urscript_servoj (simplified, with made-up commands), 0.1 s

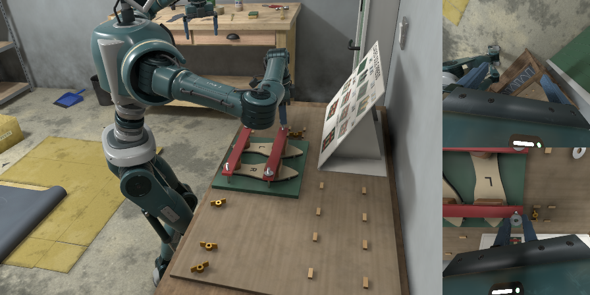R joints 75 52 -76 111 -103 94 -101, 442 -224 118, 8 -3 -100, 37 93 0, 24. L joints 98 73 -70 119 -74 113 133, 347 322 286, 0 1 -100, 99 -12 -1, 110. Torso joints 428. Base. Camera -94 -1243 730, 25 81 -53, 94 -34 -8
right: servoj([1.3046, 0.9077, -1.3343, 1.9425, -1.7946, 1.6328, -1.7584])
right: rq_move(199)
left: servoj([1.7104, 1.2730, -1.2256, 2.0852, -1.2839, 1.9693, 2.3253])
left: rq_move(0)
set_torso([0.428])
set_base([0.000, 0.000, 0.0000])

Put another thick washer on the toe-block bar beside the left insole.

right: servoj([1.2997, 0.9064, -1.3375, 1.9375, -1.8005, 1.6264, -1.7618])
right: rq_move(223)
set_base([0.000, 0.000, -0.0001])
